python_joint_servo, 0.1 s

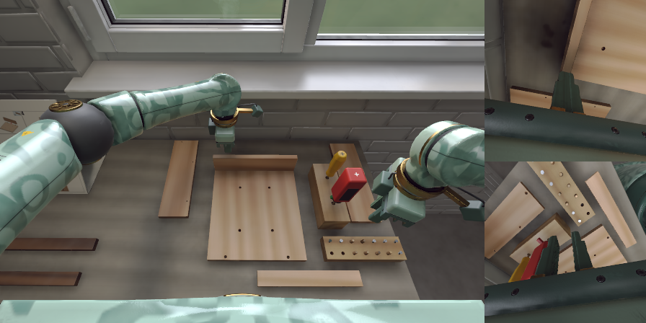R joints 51 72 -65 136 102 -105 31, 305 -289 209, 0 0 -100, -90 44 0, 20. L joints 75 6 -92 55 103 -90 -12, 542 43 130, 1 0 -100, -100 0 -1, 0. Torso joints 397. Base. Head 0 55. Camera 118 0 663, 57 0 -82, 0 -100 0
right.servo_j([0.890, 1.253, -1.141, 2.376, 1.781, -1.838, 0.547])
right.gripper.move(0.020)
left.servo_j([1.316, 0.101, -1.606, 0.966, 1.789, -1.572, -0.202])
left.gripper.move(0.000)
torso.move(0.397)
base.move(0.000, 0.000, 0.000)
head.move(0.000, 0.960)

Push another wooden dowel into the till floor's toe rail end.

right.servo_j([0.730, 1.251, -1.182, 2.313, 1.537, -1.663, 0.485])
left.servo_j([1.316, 0.101, -1.607, 0.965, 1.789, -1.571, -0.202])
head.move(-0.002, 0.960)
